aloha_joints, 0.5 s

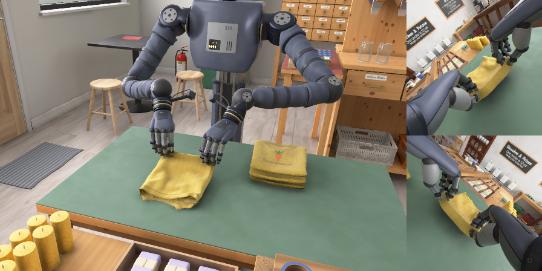R joints 30 24 -45 105 19 -63 33, 560 -48 66, 15 15 -98, 92 34 19, 1, tips 17 44 122, 20 60 126, 3 59 125, -13 53 122, -27 56 109. L joints 51 40 -73 106 25 -52 55, 563 84 66, 15 -15 -98, -92 33 -20, 1, tips 17 -44 122, 21 -60 126, 4 -60 126, -13 -52 122, -28 -55 109. Torso joints 696. Base. Camera 1461 321 583, -87 -25 -43, -29 96 3
[0.882, 0.704, -1.268, 1.846, 0.436, -0.899, 0.964, 0.01, 0.017, -0.044, 0.122, 0.021, -0.060, 0.126, 0.004, -0.060, 0.126, -0.013, -0.052, 0.122, -0.028, -0.055, 0.109, 0.525, 0.423, -0.788, 1.825, 0.337, -1.098, 0.571, 0.01, 0.017, 0.044, 0.122, 0.020, 0.060, 0.126, 0.003, 0.059, 0.125, -0.013, 0.053, 0.122, -0.027, 0.056, 0.109, 0.696, 0.000, 0.000, 0.000]

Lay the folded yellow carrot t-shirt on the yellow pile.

[0.925, 0.703, -1.257, 1.855, 0.509, -0.943, 0.933, 0.00, 0.020, -0.072, 0.107, 0.020, -0.039, 0.117, 0.005, -0.047, 0.120, -0.013, -0.052, 0.122, -0.028, -0.054, 0.109, 0.567, 0.416, -0.779, 1.834, 0.377, -1.161, 0.563, 0.00, 0.020, 0.070, 0.107, 0.020, 0.040, 0.117, 0.004, 0.048, 0.120, -0.013, 0.053, 0.122, -0.027, 0.055, 0.109, 0.695, 0.000, 0.000, 0.000]
